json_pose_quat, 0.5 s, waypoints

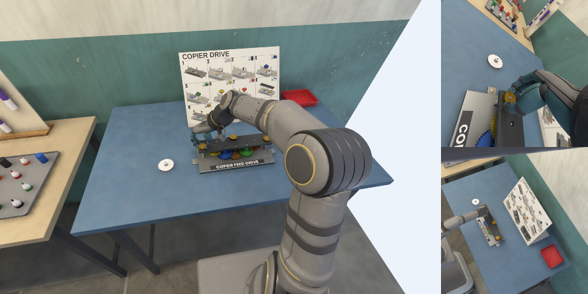R 503 131 74, 0 -1 -100, 52 85 -1, 20, tips 13 23 104, 20 56 105, 5 55 105. Base. Head -9 47. Camera 19 146 574, 68 -11 -73, -16 -99 0
{"arm": {"position": [0.503, 0.131, 0.074], "rotation": [0.001, -0.271, -0.963, 0.006], "gripper": 0.020, "thumb": [0.013, 0.023, 0.104], "index": [0.020, 0.056, 0.105], "middle": [0.005, 0.055, 0.105]}, "base": [0.000, 0.000, 0.000], "head": [-0.161, 0.814]}

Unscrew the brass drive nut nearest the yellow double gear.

{"arm": {"position": [0.503, 0.132, 0.074], "rotation": [0.001, 0.297, -0.955, -0.001], "gripper": 0.005, "thumb": [0.014, 0.041, 0.099], "index": [0.019, 0.047, 0.102], "middle": [0.005, 0.048, 0.102]}, "head": [-0.164, 0.812]}
